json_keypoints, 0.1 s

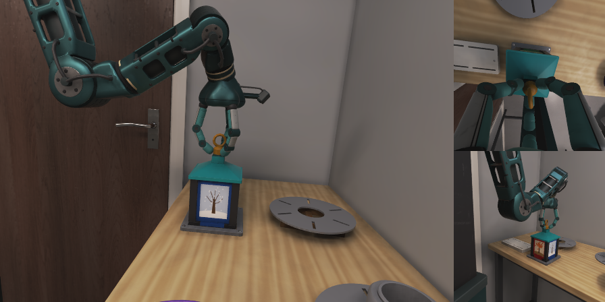R 448 -61 172, 0 -1 -100, -67 -74 0, 24, tips 0 -20 151, 18 11 151, -17 10 151. Base. Camera 302 -603 275, 29 94 -19, 96 -28 7
{"arm": {"points": [447.6, -60.2, 291.6, 462.9, -44.8, 171.6, 433.2, -77.4, 171.7], "thumb": [0.0, -20.1, 150.7], "index": [18.5, 10.7, 150.9], "middle": [-17.0, 9.8, 151.0]}, "base": [0.0, 0.0, 0.000]}

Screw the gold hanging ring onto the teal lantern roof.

{"arm": {"points": [449.0, -60.6, 291.4, 456.8, -51.4, 171.4, 441.1, -71.3, 171.5], "thumb": [0.0, -7.4, 145.7], "index": [1.4, 1.1, 142.3], "middle": [-0.3, 0.2, 142.4]}, "base": [-0.1, 0.0, 0.000]}
